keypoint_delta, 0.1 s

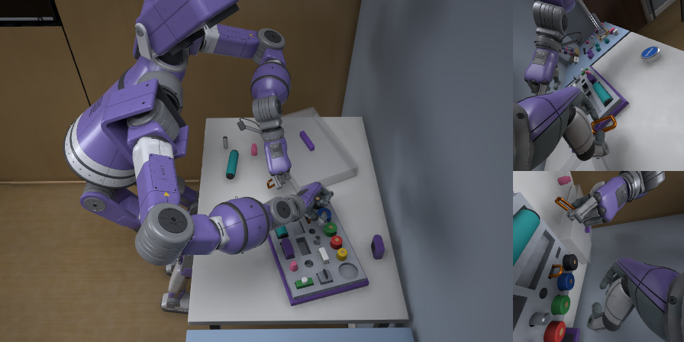R 189 1015 756, 74 67 -1, 17 -18 97, 18, tips 17 24 107, 17 70 108, 6 44 74, -10 40 66. L 59 1068 902, 14 99 6, -18 -3 98, 12, tips 17 -27 107, 18 -64 108, 6 -44 67, -10 -42 59. Base. Camera 1141, 0 75 66, 100 0 0

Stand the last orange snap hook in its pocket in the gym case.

R512490496479515484493511489t500499500i500500500m500500499r500500500 L495498485539492496535491520t500497498i501506497m500500500r500500500 B500500500
